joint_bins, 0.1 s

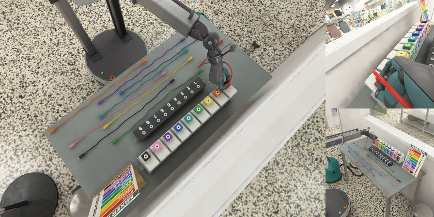R joints -18 81 268 -38 -39 123, 937 230 157, 63 46 -63, 46 -87 -19, 0, tips 13 36 104, 19 59 103, 7 33 70, -8 29 64, -17 31 56. Torso joints 662. Base. Camera 1008 -258 948, -20 18 -96, 61 79 2

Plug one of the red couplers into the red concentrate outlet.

128 129 132 130 121 122 0 128 128 128 128 127 127 128 128 128 128 128 128 128 128 128 128 128 128 128
